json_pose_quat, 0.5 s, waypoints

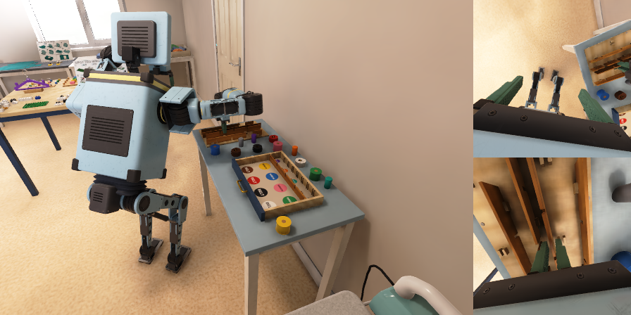R 423 -324 39, 1 0 -100, -80 -60 -1, 15. L 366 16 303, 0 0 -100, 0 -100 0, 110. Base. Camera -846 -826 720, 80 27 -54, 31 -95 -2
{"right": {"position": [0.423, -0.324, 0.039], "rotation": [0.001, -0.895, 0.445, -0.005], "gripper": 0.015}, "left": {"position": [0.366, 0.016, 0.303], "rotation": [0.000, 1.000, 0.000, 0.000], "gripper": 0.110}, "base": [0.000, 0.000, 0.000]}

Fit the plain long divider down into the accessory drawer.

{"right": {"position": [0.424, -0.324, 0.034]}}
